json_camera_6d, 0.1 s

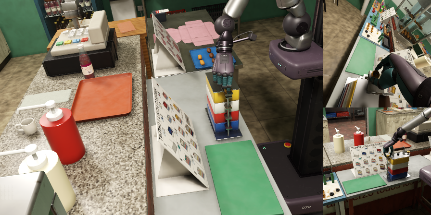R 256 -73 1151, 13 81 56, -20 58 -79, 11, tips 18 28 124, 16 64 125, 7 43 71, -10 40 64, -21 40 57. Base. Camera 872, -13 -82 -56
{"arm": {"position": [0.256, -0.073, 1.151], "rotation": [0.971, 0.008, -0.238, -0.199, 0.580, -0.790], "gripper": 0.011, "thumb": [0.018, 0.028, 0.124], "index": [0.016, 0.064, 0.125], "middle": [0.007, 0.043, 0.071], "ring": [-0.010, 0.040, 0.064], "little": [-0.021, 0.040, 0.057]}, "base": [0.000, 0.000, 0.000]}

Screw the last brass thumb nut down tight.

{"arm": {"position": [0.255, -0.074, 1.151], "rotation": [0.971, 0.010, -0.239, -0.200, 0.580, -0.790], "gripper": 0.017, "thumb": [0.017, 0.023, 0.124], "index": [0.015, 0.069, 0.125], "middle": [0.007, 0.043, 0.071], "ring": [-0.010, 0.040, 0.064], "little": [-0.021, 0.040, 0.057]}, "base": [0.000, 0.000, 0.000]}
